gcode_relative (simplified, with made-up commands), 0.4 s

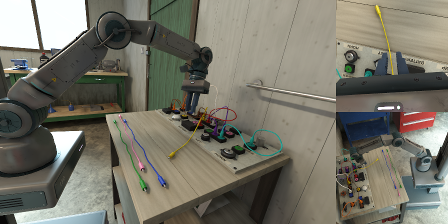R 632 42 138, -22 -25 -94, -50 86 -11, 18. Base. Camera 386 -521 318, 24 92 -31, 97 -23 7

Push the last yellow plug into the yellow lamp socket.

G91 G1 X-29.4 Y-47.0 Z-20.0 A-4.3 B14.9 C5.7 S18.3
